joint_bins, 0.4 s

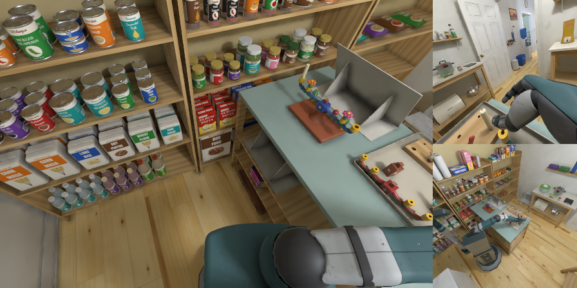R joints 91 65 64 -12 67, 85 -830 117, 55 -61 -58, -75 -67 0, 20, tips 15 22 124, 15 71 125, 7 44 74. Torso joints 687. Base. Head 0 54. Camera 13 172 768, 58 0 -81, 0 -100 0

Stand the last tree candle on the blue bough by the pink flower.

126 135 117 132 128 51 128 128 128 128 128 128 128 128 128 128 128 128 128 128 128
